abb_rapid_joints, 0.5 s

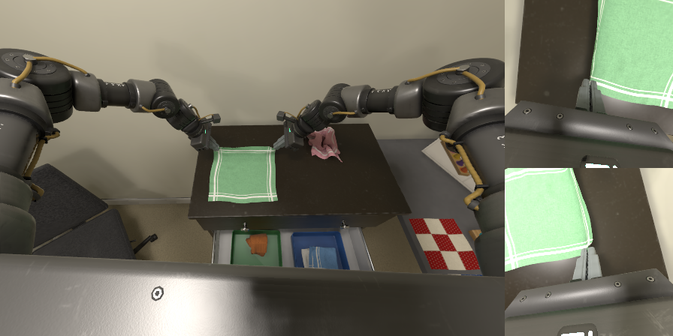R joints 88 19 -123 78 -26 13 -118, 613 -74 458, 11 51 -86, 99 3 14, 1. L joints 90 28 -123 84 -34 8 -120, 604 170 448, 14 -37 -92, -99 -3 -14, 2. Torso joints 932. Base. Camera 120 3 1052, 54 2 -84, 4 -100 0
T_ROB_R: MoveAbsJ [88.3,19.2,-122.8,78.1,-26.4,13.1,-118.3], vmax, fine, tool0;
T_ROB_R: g_MoveTo 1.3;
T_ROB_L: MoveAbsJ [89.6,27.6,-122.8,83.6,-34.4,7.6,-120.3], vmax, fine, tool0;
T_ROB_L: g_MoveTo 1.7;
Set_torso [932.1];
Set_base [0.0,0.0,0.0];

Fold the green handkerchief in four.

T_ROB_R: MoveAbsJ [93.0,23.8,-120.8,92.1,-30.4,8.8,-112.1], vmax, fine, tool0;
T_ROB_R: g_MoveTo 0.3;
T_ROB_L: MoveAbsJ [95.2,31.8,-122.9,96.3,-37.4,5.8,-114.3], vmax, fine, tool0;
T_ROB_L: g_MoveTo 0.0;
Set_torso [934.4];
Set_base [0.2,0.0,0.0];
